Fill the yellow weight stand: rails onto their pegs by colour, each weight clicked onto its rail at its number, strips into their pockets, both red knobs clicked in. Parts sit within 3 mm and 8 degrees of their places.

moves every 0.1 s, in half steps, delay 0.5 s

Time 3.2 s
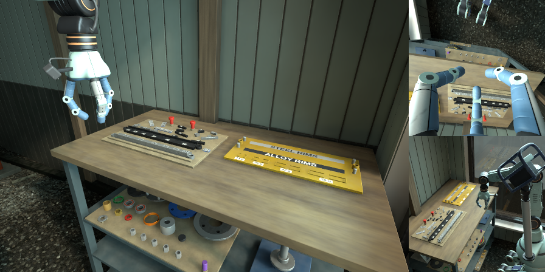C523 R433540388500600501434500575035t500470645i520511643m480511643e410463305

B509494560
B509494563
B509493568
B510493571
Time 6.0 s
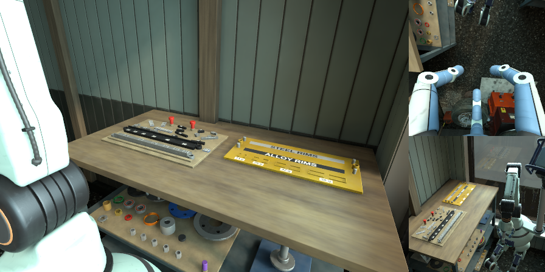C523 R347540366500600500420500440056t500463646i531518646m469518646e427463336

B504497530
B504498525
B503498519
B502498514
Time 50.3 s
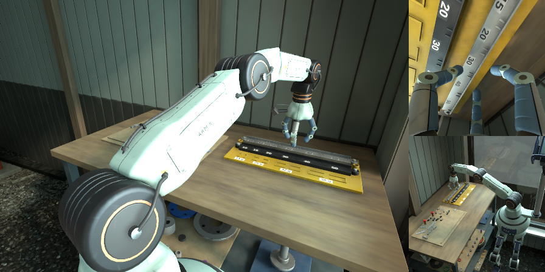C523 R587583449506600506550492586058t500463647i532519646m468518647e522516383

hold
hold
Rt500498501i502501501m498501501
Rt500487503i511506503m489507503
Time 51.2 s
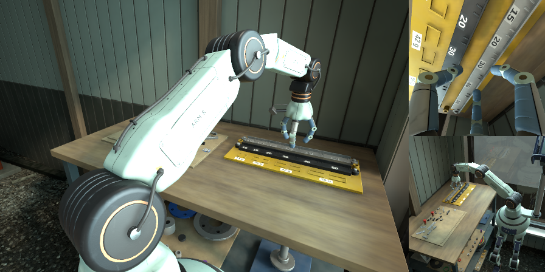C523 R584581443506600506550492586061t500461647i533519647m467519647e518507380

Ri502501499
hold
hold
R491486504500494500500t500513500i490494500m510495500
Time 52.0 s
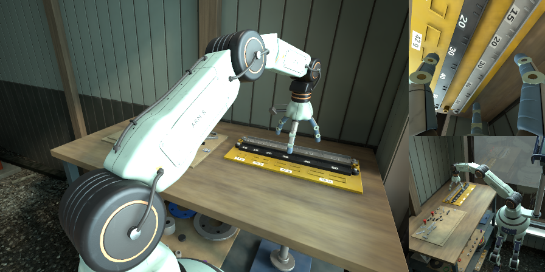C523 R584581443506600506550492586142t500418647i571541647m429540647e518507380

R403498544496438501500t500505500i489494500m510494500
R399498545496434501500t500506500i489494500m510494500
R401500544496434501500t500507500i490494500m509495500
R399500545496434501500t500508500i489494500m510494500
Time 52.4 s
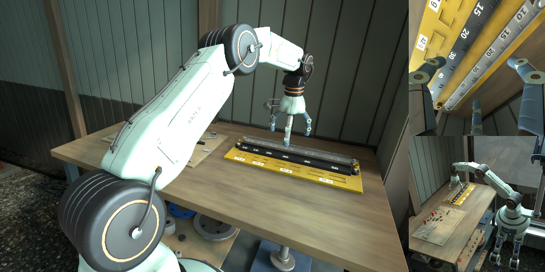C523 R575576446505600505534493594122t500431647i559534647m440535647e514504380

R399500545496434501500t500508500i489494496m510494499
R399498545497434502500t500508500i490494492m510494495
R400500547497434502500t500509500i489493487m510494491
R402504545498436501500t500509500i490494490m511494487
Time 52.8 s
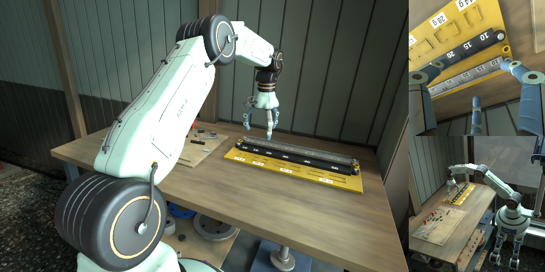C523 R554575456504600504485497599099t500438647i547527646m451528647e503500384

R403510544498436501500t500512494i490494493m510494490
R416528537498446504500t500512490i492495497m510495494
R437548529498460504500t500512488i495497499m508496498
R466550518501476502500t500512491i497498500m505497500
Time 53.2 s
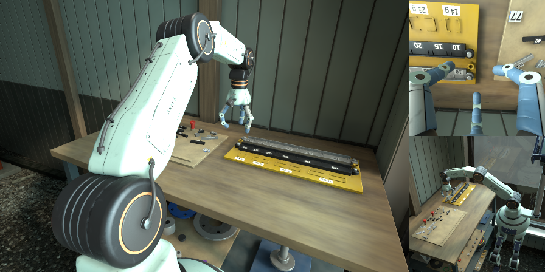C523 R531575465502600502439500579073t500448647i534520641m463521644e492499388

R485540506500490500500t500509495m503498500
R497522500500498500500t500507498
Rt500505499
Rt500494502i497499499m503498499
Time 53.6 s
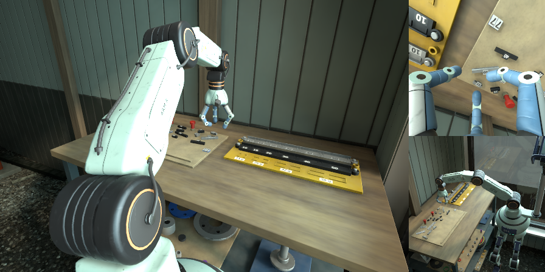C523 R511580474500600500411500545045t500463640i522513632m476514633e483502393

Rt500502500i499500500m500500499
R500500500m499500500
hold
Ri501500500
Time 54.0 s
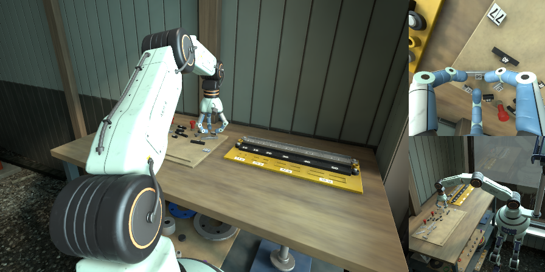C523 R508587475500600500408500538033t500473633i521512633m480512633e481506395

hold
R500502500
R498514501
R497526500
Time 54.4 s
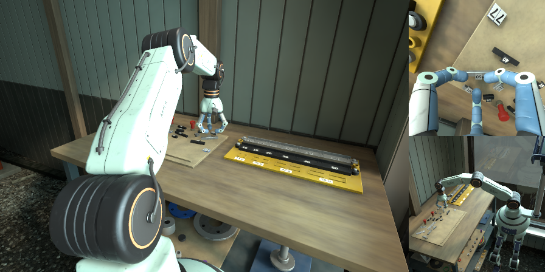C523 R508587475500600500408500538031t500475633i519511632m480511632e481505395

R497534500
R499534498
R500528500
R500520500
R500510500
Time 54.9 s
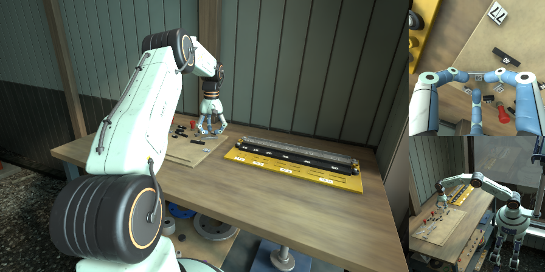C523 R508588476500600500408500538031t500476633i520511632m479511632e481506395

hold
hold
Rm500500501
Rt500505500i496498500m504498500
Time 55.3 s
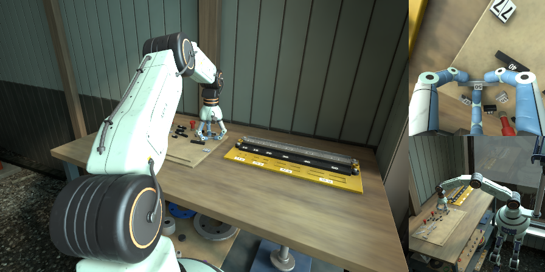C523 R507595475500600500408500538031t500476633i520511632m479511632e481508397

R500502500
Ri496498500m504498500
Rt500499500i496498500m500501500
R499502498i496498500
Ri495498500
Rt500501499i499499499m502499499
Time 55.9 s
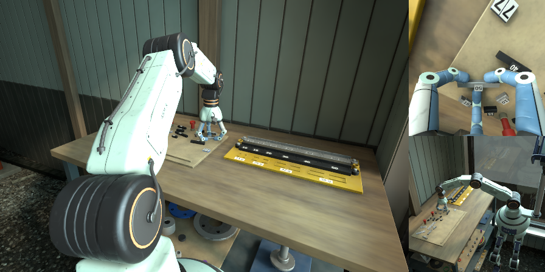C523 R507596476500600500408500538027t500478632i519511632m481511632e481508397

Rt500503499i497498498m505498498
R500498500
R500482500
R503462500
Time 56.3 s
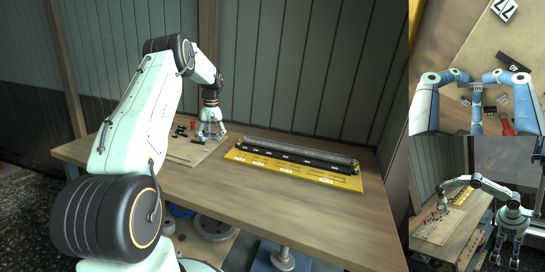C523 R507596475500600500408500538025t500479632i516509633m481511632e481508397

R520446493500504500500
R543438483500508500500
R571454472503514500500
R594476463503520500500
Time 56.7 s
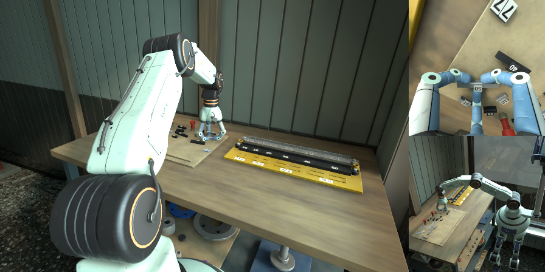C523 R507596475500600500408500538022t500481632i515507632m482511632e481508397

R605492457502522499500
R605498457502522499500
R603500458502522499500
R605500457502522499500
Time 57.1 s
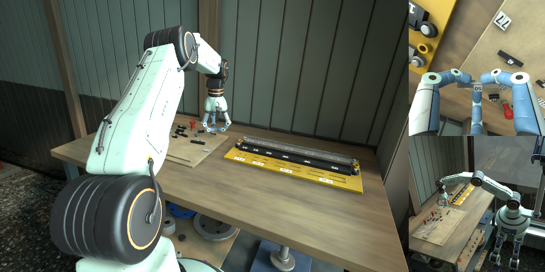C523 R514584473500600501409500542022t500481632i515507632m482511632e483504394

R605500457502522499500
R608500458502522499500
R606500459502522499500
R605500457502522499500
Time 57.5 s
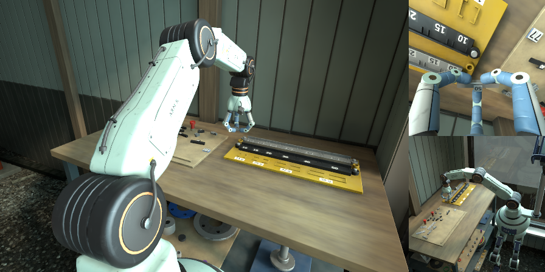C523 R534582465500600502416499555022t500481632i515507632m482511632e493501389

R605500457502522499500m503498498
R603502458502520499500
R596506461502520499500
R583510468502518499500
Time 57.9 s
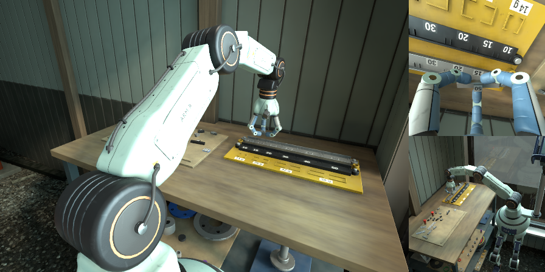C523 R558582456501600504427498568022t500481632i515507632m482511632e505504386

R558516477502512499500
R535520487502506499500
R515512494
hold
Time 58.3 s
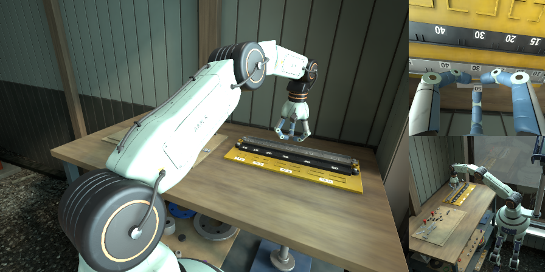C523 R581582447502600505439497579022t500481632i515507632m482510632e520512382

hold
hold
B491500500
B475500500
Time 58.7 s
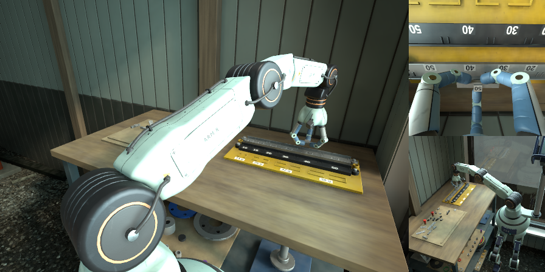C523 R595585442502600506447497585021t500481632i515507632m482510632e529521380

B460500500
B453500500
B455500500
B465500500
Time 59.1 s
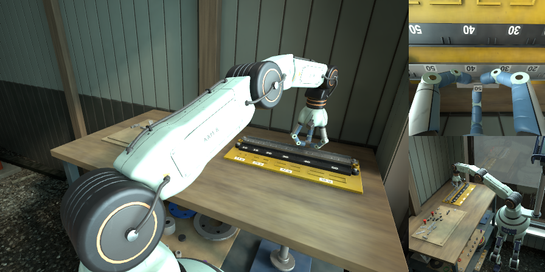C523 R595586441503600506447497585021t500481632i515507632m482510632e529521380

B482500500
R495498504
hold
hold
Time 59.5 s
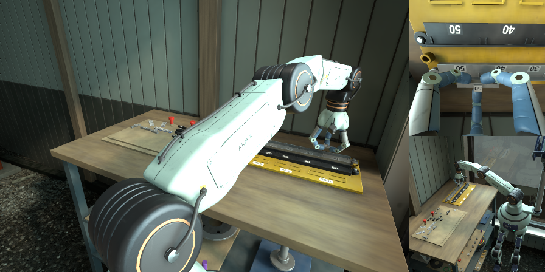C523 R609586434503600506447497585021t500481632i515507632m482510632e542521373

hold
hold
hold
hold
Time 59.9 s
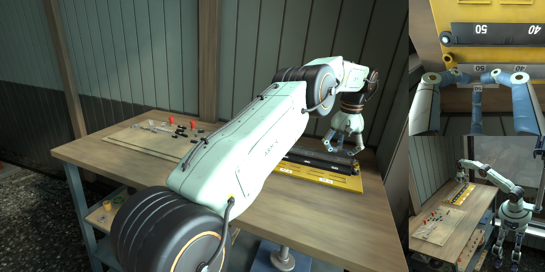C523 R617586430503600506447497585021t500481632i515507632m482510632e551521368

R500508500498500501500
R499514498497498502500
R500510500
hold
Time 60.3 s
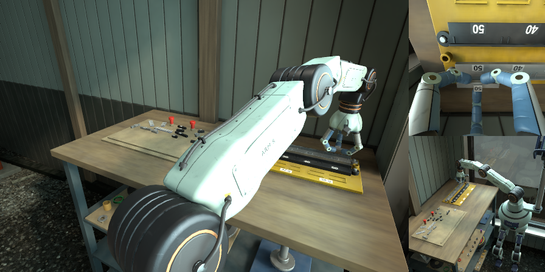C523 R617586430503600506447497585021t500481632i515507632m482510632e551521368

hold
hold
hold
hold
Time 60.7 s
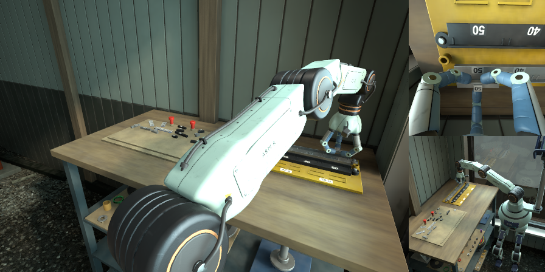C523 R617588430502600504447497584021t500481632i515507632m482510632e551523369

R499508498503500498500
R500518497504502495500
R499518498
R499516498502500499500
R500510500
hold
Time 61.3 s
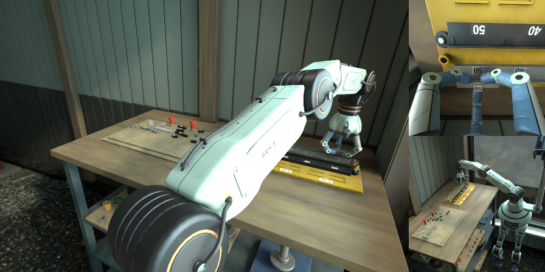C523 R617588430502600505446497584021t500481632i515507632m482510632e551524369

Rm504498499
Ri499501500m503498499
hold
hold
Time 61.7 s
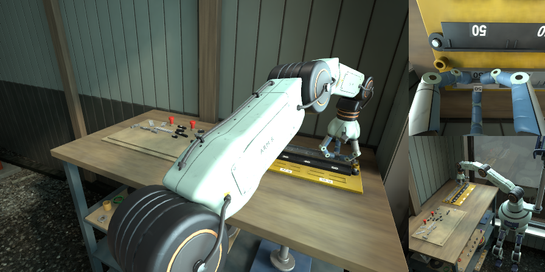C523 R617592430504600506447497585021t500481632i514507631m481511632e550520368

Rt500499500i500501500
Rt500498500i502503500m501500499
Rt500496501i505504501m499501500
Rt500496501i506504501
Ri505503501
Ri504503501
R500494500t500498501
R500480500
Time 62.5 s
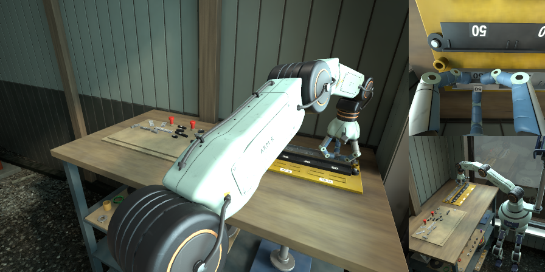C523 R617592430504600506447497585023t500480632i515508632m481511633e550520368

R504472505t500499500
R504476512497502500500t500501500i499499500
R502486513496502498500t500506500i496497500m504497500
R500498507
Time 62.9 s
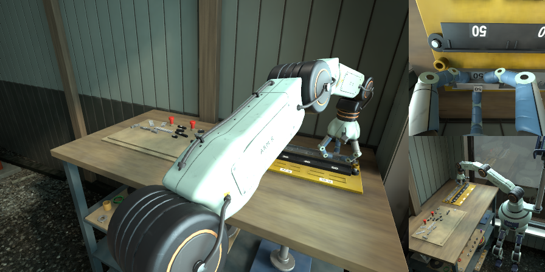C523 R617592430504600506447497585030t500477632i520512632m480512633e550520368

R501502502i495497500m504498500
R502504499t500504500i495497500m505498500
R500504500i495497500m505498500
R500504500t500504500i495497500m504497500
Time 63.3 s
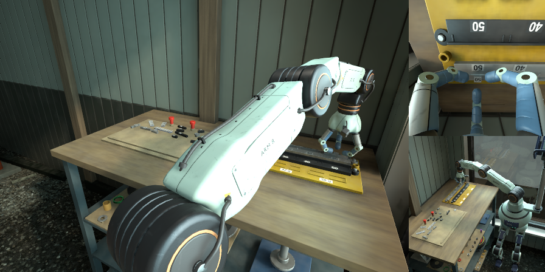C523 R617587431505600505448498585031t500476633i521512633m480512633e550522369

R500504500t500504500i495497500m504497500
R500506500t500504500i495497500m504497500
Rt500505500i495497500m505498500
R500504500t500505500i495497500m505498500
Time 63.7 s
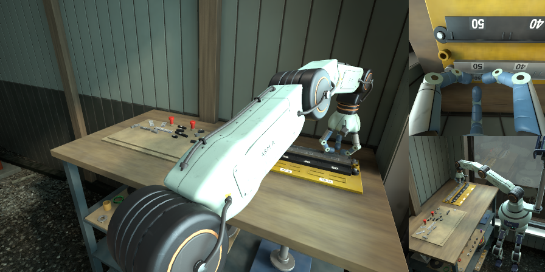C523 R617587432505600505448499585019t500483633i515509633m485509633e551524369

R500506500t500505500i495497500m505497500
R500510500t500505499m505497499
R500516500t500502499i497498498m503498498
R500524500t500505497i493496495m506496495
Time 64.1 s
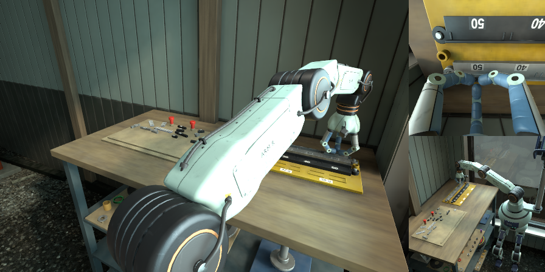C523 R617588432505600505448499585007t500487633i510505633m490506633e551524370

R501530502t500507495i490494493m509495492
R501534502t500507496i490494493m510494493
R503536500
R503540500
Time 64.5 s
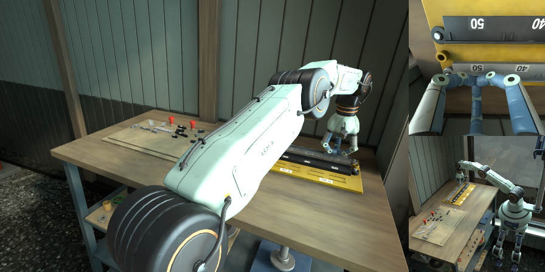C523 R617589432505600505448499585000t500492633i506504633m493504634e551523370

R503542500
hold
hold
hold
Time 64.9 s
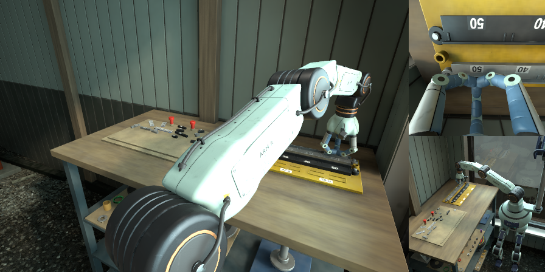C523 R617590432506600506448498585000t500493631i506503631m494503631e550523370

R503522500
R498502501
R484474505
R461448511i491495494
R428452521500498500500t500501498i497498497m503499496
R403476527498496501500t500490501i508504500m493505499
R393492530t500483501i515509501m486509500
R390496529498498501500t500484501i515509501m486509501
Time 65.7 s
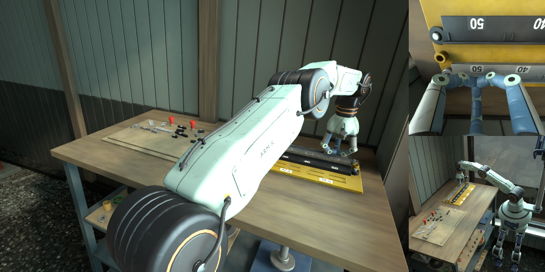C523 R617589432505600505448499585000t500493632i506503631m494503632e550523370

R390498529498496501500
R391500531497496502500
R393500530m498501500
R393500530500498503500
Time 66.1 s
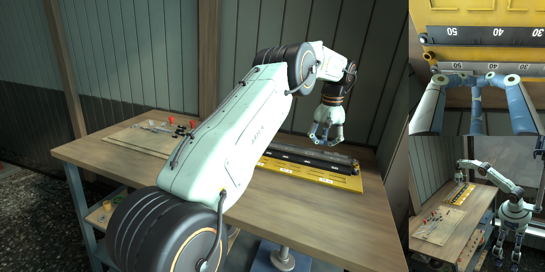C523 R606582435505600505447498585000t500492632i506503632m493503632e540510371

R391500531500496503500
R388500530498496501500
R390502529498496501500
R393500530
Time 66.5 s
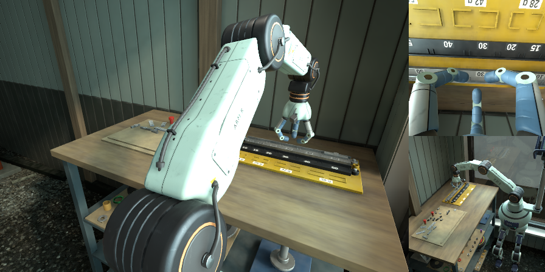C523 R578581442504600503444500583032t500475633i521512632m479512633e524500373

R391500531498498504500
R391500531498496504500
R391502531
R393502530498498501500
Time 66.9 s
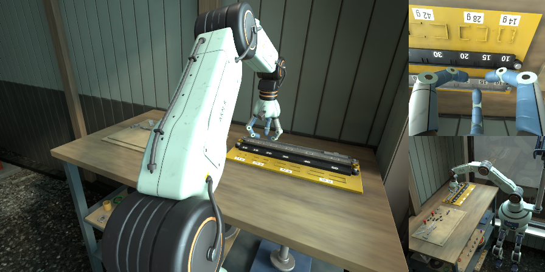C523 R554581448503600503443500582034t500475633i521512633m479513633e511495374

R393502530498496501500
R395506530500496503500
R407520526500498503500
R427536519
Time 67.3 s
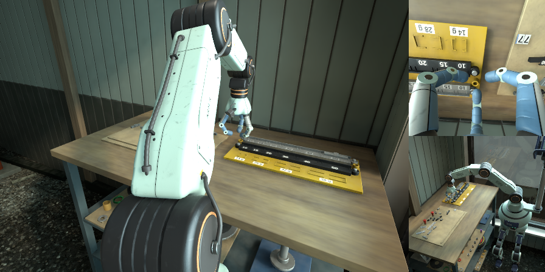C523 R529581455502600501441500581034t500475633i522512633m479513633e499494376

R457540512
R482536506501498502500
R496522501
hold
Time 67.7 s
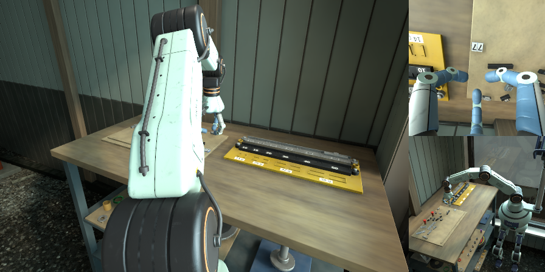C523 R505582461501600501439500579034t500475633i522512633m479513633e489497378

R500500500500500500500
hold
hold
hold
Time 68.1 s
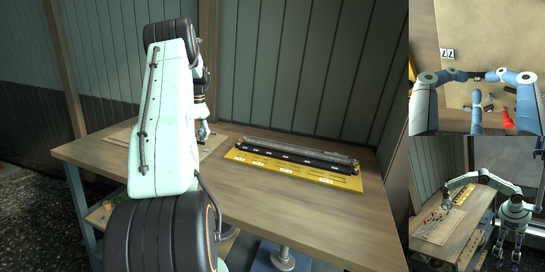C523 R494590464501600500438500579034t500475633i522512633m479513633e485501382

R500514500
R500526500500502503500
R500526500
R501520502500500500500
R500512500
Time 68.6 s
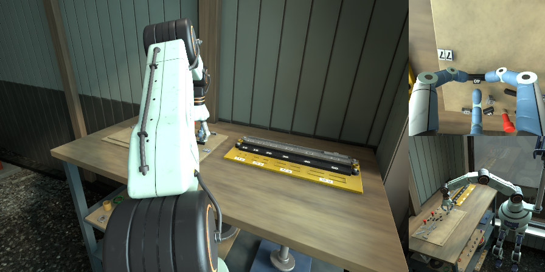C523 R494591464501600500438500579034t500475633i522512633m479513633e485501382

hold
hold
Rt500506500i496498500m504498500
R500502500
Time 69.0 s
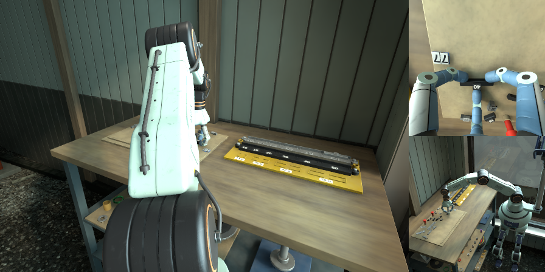C523 R494596464499600500439500579034t500475633i522512633m479513633e485503383

hold
Rt500503500i496498500m504497500
Rt500498500i496498500m499500500
Ri496497500
Ri495497500m499500500
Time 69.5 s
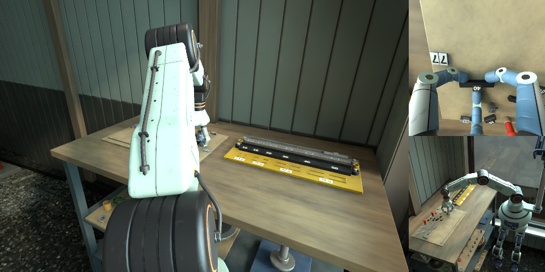C523 R494596464500600500439500579030t500477633i520512632m480512632e485503383

Rt500501499i499499499m502499499
Rt500503499i497499498m505498498
hold
R502490499
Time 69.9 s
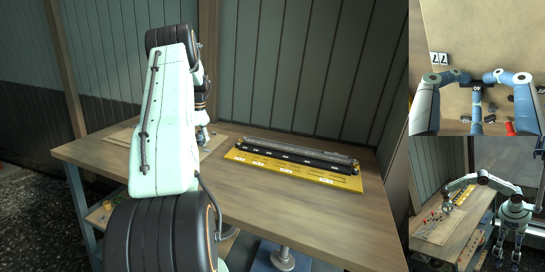C523 R494596464500600500439500579025t500480633i517510633m481511633e485503383

R500470500
R515450494
R541442482500502500500
R570452470
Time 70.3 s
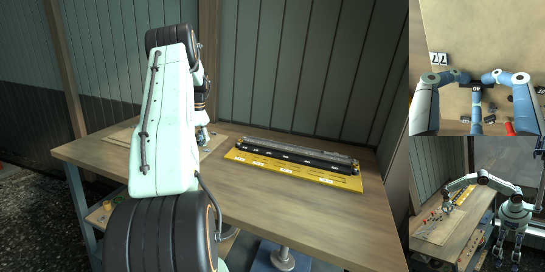C523 R494596464500600500439500579023t500480632i515508632m481511632e485503383

R596474459500502500500
R610490454500504500500
R612498452499504498500
R612500452499504498500
